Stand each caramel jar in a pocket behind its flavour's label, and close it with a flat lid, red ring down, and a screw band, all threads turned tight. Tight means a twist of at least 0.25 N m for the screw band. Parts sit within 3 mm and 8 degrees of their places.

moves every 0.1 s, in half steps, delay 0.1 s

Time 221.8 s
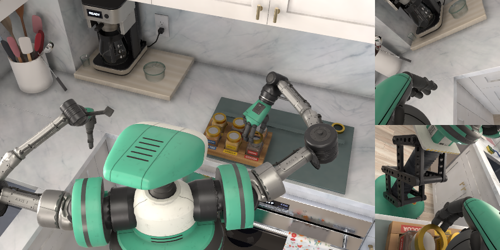C545 R557785524500600500426501432048t515515624i524579625m506578625r490542557l478541552e594734464 L411762505500600499510499401096t515512623i521394624m504394625r487393622l472396602e350744433

hold
R501512502498500501500
R501524502t501508500
R502528499498500501500
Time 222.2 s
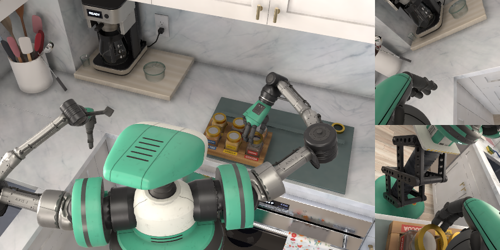C545 R557787524500600499426500432048t515515624i524579625m506578625r490542557l478541552e594734464 L411762505500600499510499401096t515512623i521394624m504394625r487393622l472396602e350744433

R502522499
R500516500
R500510500501504502500t501507499i499496500
R500506500500528500500t501506499m501498499r500500501
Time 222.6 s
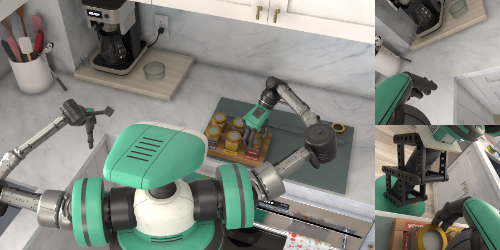C545 R558791524500600499426499432048t516516625i524579625m506578625r490542557l478541552e593735465 L411762505500600499510499401096t515512623i521394624m504394625r487393622l472396602e350744433

R500506500500556500500l501499501
R500504500500582500500
R502502499498600501500t501509499i499495499m500497499
R500502500499610503500r499500499l500501500
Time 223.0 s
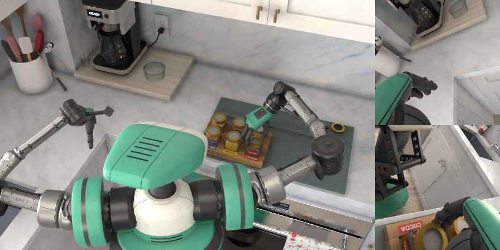C545 R558791524500600499404500470048t515515624i524579626m507578625r490542558l479541553e598740457 L411762505500600499510499400096t515512623i521394624m504394625r487393622l472396602e350744433

R499502498501612502500l500501499e525606406
R497500499501612502500t502510499r500501498
R499500498501612502500l500500499
R497498499501612502500t503511499
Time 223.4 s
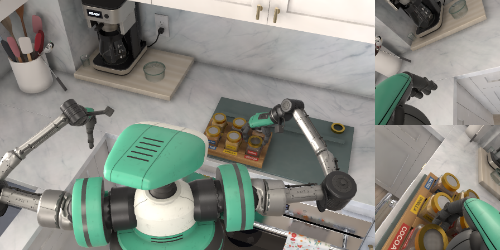C545 R558792524499600499412500548048t514515624i523578625m507577624r490543557l478541552e604759439 L411761505500600499510499401096t515512623i521394624m504394625r487393622l472396602e350744433

R497498497501612502500
R495500498500610500500
R495500498498610501500e501496491
R495500498498610501500
